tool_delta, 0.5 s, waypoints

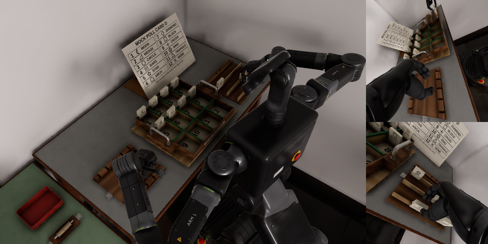R 349 1063 1165, 0 100 0, -80 0 60, 27, tips 14 26 125, 24 68 126, 6 68 126, -10 40 66, -22 39 60. L -124 984 577, 0 100 0, -28 0 -96, 30, tips 15 -25 124, 24 -70 125, 7 -69 125, -10 -41 66, -22 -39 60. Base. Camera 1150, 0 77 64, 100 -1 0

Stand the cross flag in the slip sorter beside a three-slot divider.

R501502530500500500491t501507499i500495499m500496499r500500499l500500499 L500500500500500500501t500501500i500500500m500500500r500500499l500500500 B500500500
